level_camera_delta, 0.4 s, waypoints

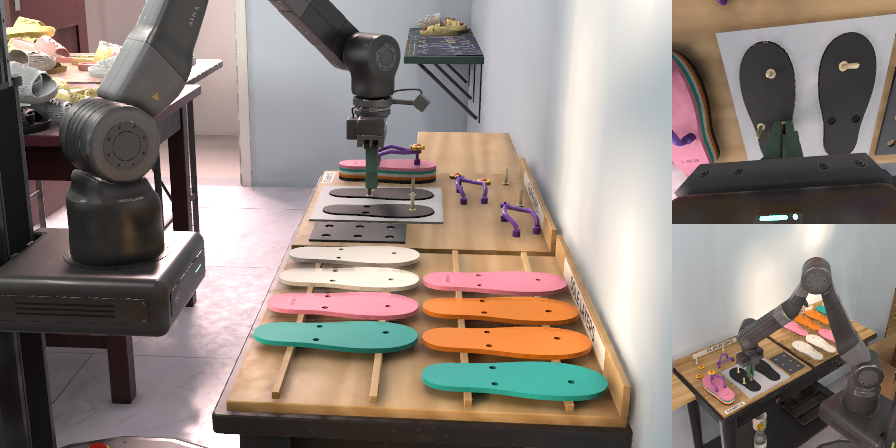R 62 413 1595, -1 100 0, -10 0 -100, 4. Base. Camera 459, 0 30 96, 100 1 0

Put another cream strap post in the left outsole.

R500500500500500500516 B500500500
